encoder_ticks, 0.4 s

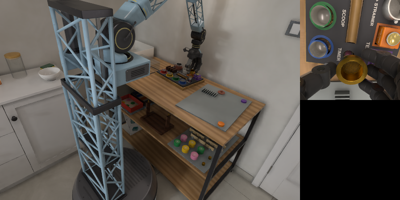R joints 1 53 4 94 -5 33 6, 769 24 906, 0 0 -100, 100 0 0, 48, tips 0 -34 176, 30 27 177, 0 38 179, -30 28 177. Torso joints 636. Base. Camera -412 -721 1499, 59 59 -55, 73 -68 5
2056,2646,2090,3123,1990,2427,2113,48,0,-34,176,30,27,177,0,38,179,-30,28,177,636,0,0,2048

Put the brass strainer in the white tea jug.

1980,2722,2093,2948,1989,2519,2145,34,0,-26,174,30,27,177,0,25,177,-30,28,177,636,0,0,2048
